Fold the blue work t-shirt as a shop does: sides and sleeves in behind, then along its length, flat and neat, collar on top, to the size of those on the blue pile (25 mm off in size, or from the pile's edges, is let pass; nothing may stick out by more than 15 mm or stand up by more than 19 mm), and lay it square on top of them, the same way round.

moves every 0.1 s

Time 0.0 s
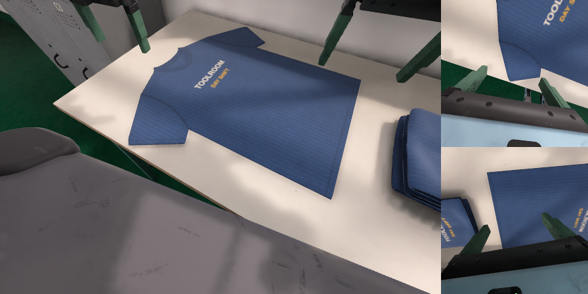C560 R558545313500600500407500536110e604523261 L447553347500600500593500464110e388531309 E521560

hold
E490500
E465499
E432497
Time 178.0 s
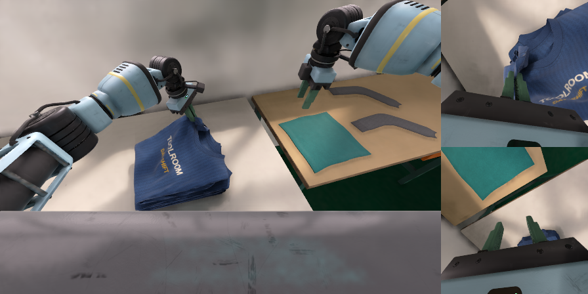C552 R569589367500600500499500400049e606533299 L475616376525597506456517412005e419564307 E500552

L495489498503514502500
L497493499502510501500
hold
hold
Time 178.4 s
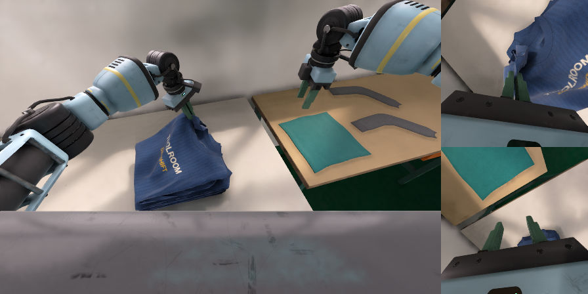C552 R569589367500600500499500400049e606533299 L473613375524597506444518419005e418562307 E500552

hold
hold
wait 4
L498496499502507502500
L495493498504514503500
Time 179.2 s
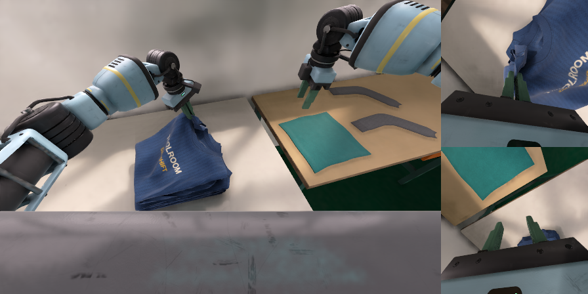C552 R569589366500600500499500400049e606533299 L473612375523597506441518421005e418561307 E500552

L494491498504517503500
L494492498503517502500
L494492498503517502500
L494492498503517503500
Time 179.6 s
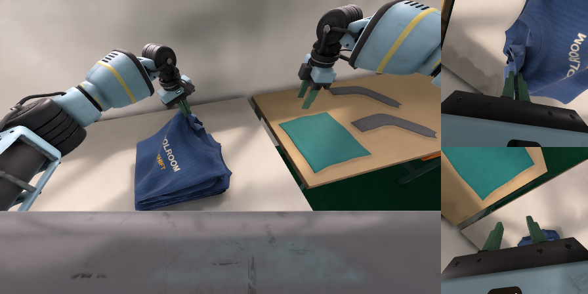C552 R569589367500600500499500400049e606533299 L470608374520598505421520442005e415559307 E500552

L494492498503517503500
L494492498503517503500
L494492498503517502500
L494491498503517502500
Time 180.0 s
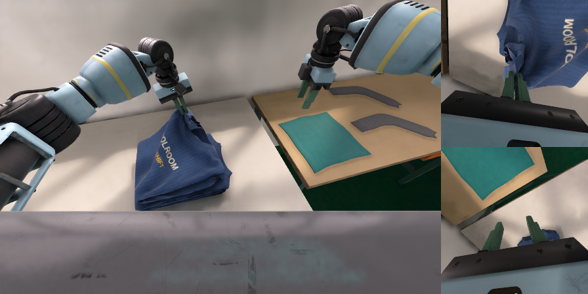C552 R569589367500600500499500400049e606533299 L467605373518598505408518465005e414557307 E500552

L494492498503517502500
L495492497503517503500
L495492497502517503500
L494491498502517502500
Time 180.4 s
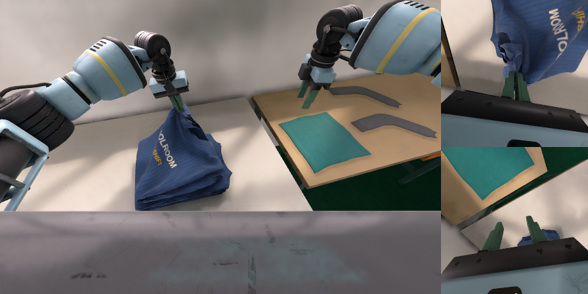C552 R569589367500600500499500400049e606533299 L465601372515599504402515490005e412555307 E500552

L494492498502517502500
L494493498502518502500
L494494498502518502500
L494494498502517502500
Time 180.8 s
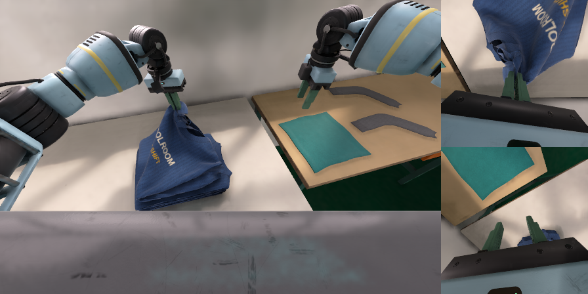C552 R569589367500600500499500400049e606533299 L463599371513599503402513514005e410553306 E500552

L494495498502518502500
L493496498502518502500
L493496498502517502500
L494496497502517502500
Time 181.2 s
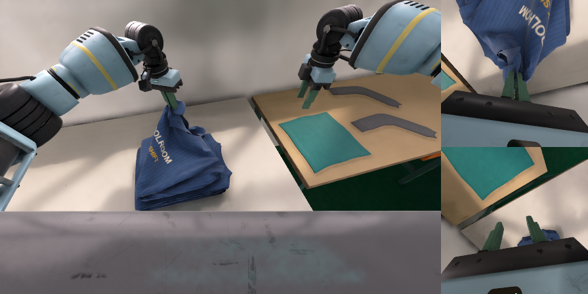C552 R569589367500600500499500400049e606533299 L460597370511599503410509542005e409551306 E500552

L494496497502518502500
L494495498501518502500
L494495498501518502500
L494496498501518502500
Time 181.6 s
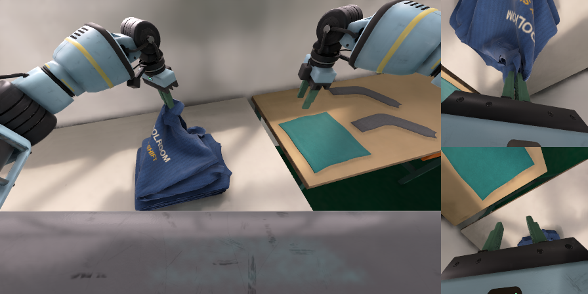C552 R569589367500600500499500400049e606533299 L457595369509600502424505565005e407550305 E500552

L493496498501518502500
L493496498501518502500
L493496497501518502500
L494496497501518502500
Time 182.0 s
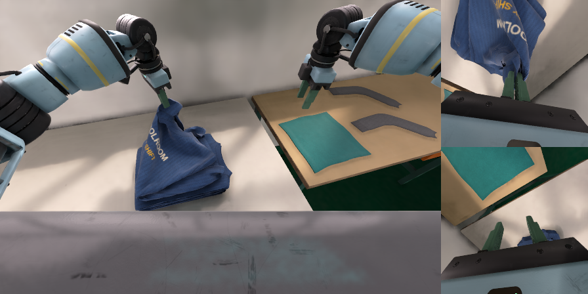C552 R569589367500600500499500400049e606533299 L454593368506600501444502583004e405548305 E500552

L494495498501517502500
L494495498501517502500
L494496498500518502500
L493496497500518502500
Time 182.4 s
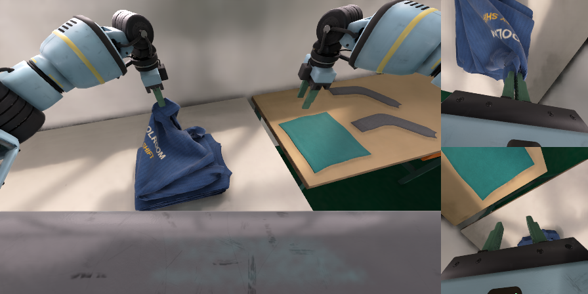C552 R569589367500600500499500400049e606533299 L452591367504600501464500593004e404547304 E500552

L493496497500518502500
L494495498500518501500
L494495498500518501500
L494496498500516502500
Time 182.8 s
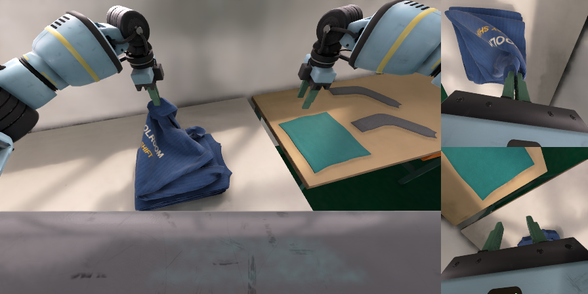C552 R569589367500600500499500400049e606533299 L449589366502600500491500600004e403546304 E500552

L496498498500510501500
hold
L500500500500501500500
hold
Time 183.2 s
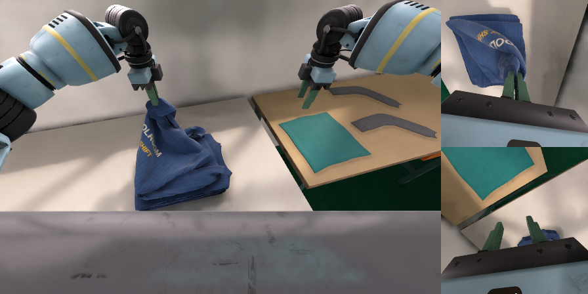C552 R569589367500600500499500400049e606533299 L448589366501600500500500600004e402545303 E500552

hold
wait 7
B500502502
B499507505
B499513510
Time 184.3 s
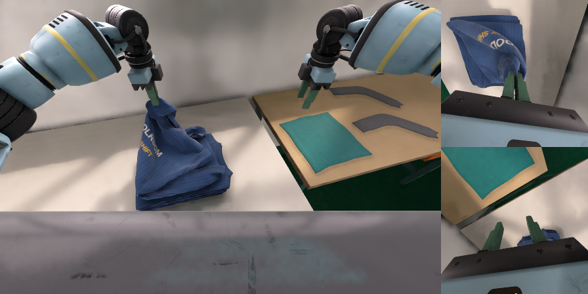C552 R569589367499600500499500400049e605533299 L448589366500600500500500600004e401545303 E500552

B498518515
B497523519
B497528522
B497532525
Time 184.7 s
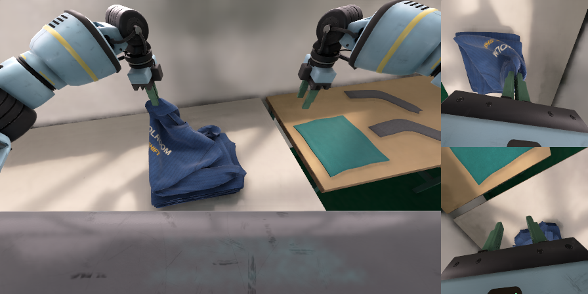C552 R569589366499600500499500400049e604533300 L448589366500600500500500600004e399545302 E500552

B496534528
B496535529
B496535529
B496535528
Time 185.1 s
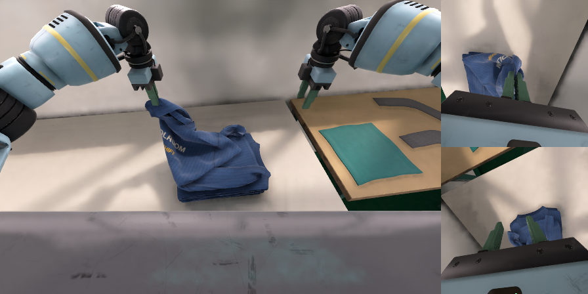C552 R569589366500600500499500400049e607533299 L448589366501600500500500600004e402545303 E500552

B496533527
B497530525
R501500500 B497527523
B497523519
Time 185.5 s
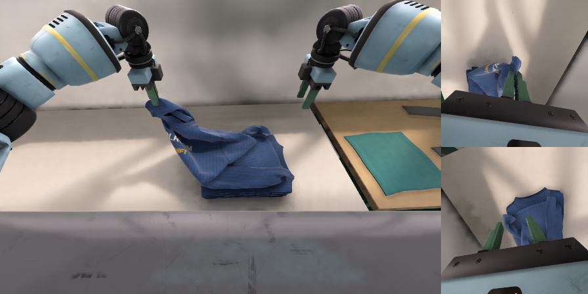C552 R569589366500600500499500400049e605533300 L448589366501600500500500600004e400545303 E500552

B498518514
B499512510
B500506505
hold
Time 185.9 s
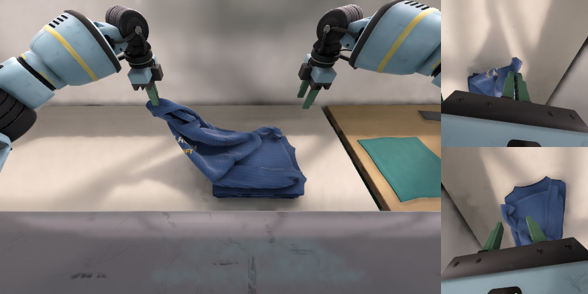C552 R569589367500600500499500400049e607533299 L448589366501600500500500600004e403545304 E500552

hold
hold
hold
hold
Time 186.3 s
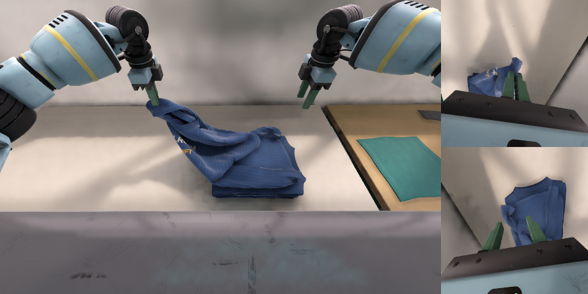C552 R569589367500600500499500400049e606533299 L448589366500600500500500600004e402545304 E500552

hold
hold
hold
hold
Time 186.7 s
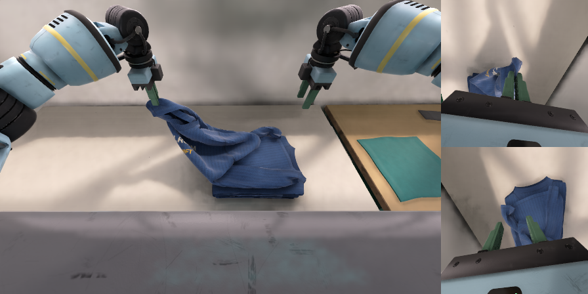C552 R569589367500600500499500400049e606533299 L448589366500600500500500600004e402545304 E500552

R500502500501500500497
R499511498507500501500
R497520495513500501497
R497525493516500502500
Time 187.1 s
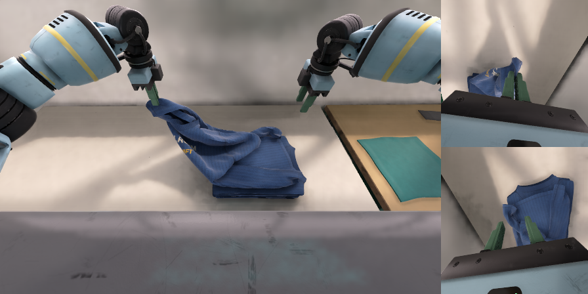C552 R569592366499600507499507400043e612534296 L448589366501600500500500600004e402545303 E500552

R496525493517500502497
R496525494517500502500
R495525494517500503497
R495526494517500503500
